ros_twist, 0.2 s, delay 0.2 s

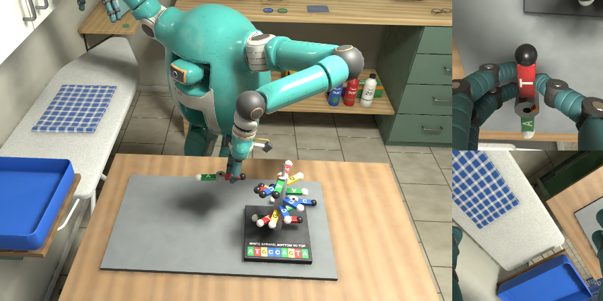R 313 -201 459, 0 0 -100, 0 100 0, 126, tips 0 -75 146, 12 74 147, -12 74 147. L 424 370 158, 9 -14 -99, 86 51 0, 12, tips 0 14 145, 12 -16 146, -12 -14 146. Base. Camera 1139 822 949, -64 -43 -64, -56 83 0

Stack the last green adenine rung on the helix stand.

right_twist: {linear: {x: 0.000, y: 0.000, z: 0.000}, angular: {x: 0.00, y: 0.00, z: 0.00}}
right_gripper: {position: 0.126}
right_thumb: {thumb_x: 0.000, thumb_y: 0.000, thumb_z: 0.000}
right_index: {index_x: 0.000, index_y: 0.000, index_z: 0.000}
right_middle: {middle_x: 0.000, middle_y: 0.000, middle_z: 0.000}
left_twist: {linear: {x: 0.034, y: 0.125, z: 0.213}, angular: {x: 0.01, y: 0.01, z: -1.39}}
left_gripper: {position: 0.000}
left_thumb: {thumb_x: 0.000, thumb_y: 0.000, thumb_z: 0.000}
left_index: {index_x: 0.000, index_y: 0.000, index_z: 0.000}
left_middle: {middle_x: 0.000, middle_y: 0.000, middle_z: 0.000}
cmd_vel: {linear: {x: 0.000, y: 0.000}, angular: {z: 0.00}}
